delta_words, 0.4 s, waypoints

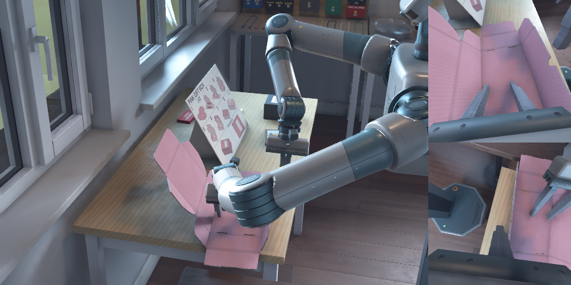R 220 919 1539, -8 97 -23, -99 -5 14, 0. L 56 981 1489, 7 83 56, 99 0 -13, 60. Base. Camera 1000, 0 44 90, 100 0 0

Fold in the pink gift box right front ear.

R right 28 down 9 away 44 tipaway 4 cw 32 tipright 5 L down 11 away 6 tipnear 16 ccw 1 tipleft 2 open 1 B500500500
